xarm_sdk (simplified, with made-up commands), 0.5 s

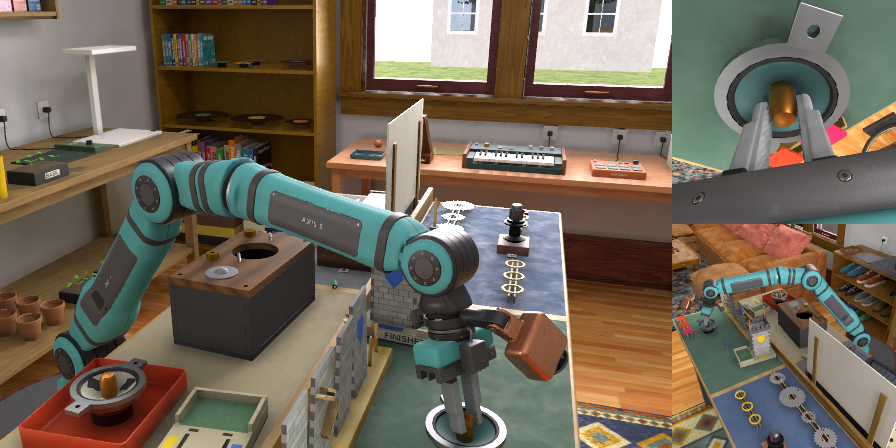R 843 -572 69, 19 -22 -96, 77 64 0, 23. Base. Camera 697 -1325 604, -4 95 -32, 100 5 0
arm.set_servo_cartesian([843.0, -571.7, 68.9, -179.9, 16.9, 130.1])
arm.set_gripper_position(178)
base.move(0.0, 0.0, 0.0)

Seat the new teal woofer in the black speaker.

arm.set_servo_cartesian([831.3, -556.9, 167.6, -180.1, 16.8, 129.0])
arm.set_gripper_position(1)
base.move(0.1, -0.2, 0.0)
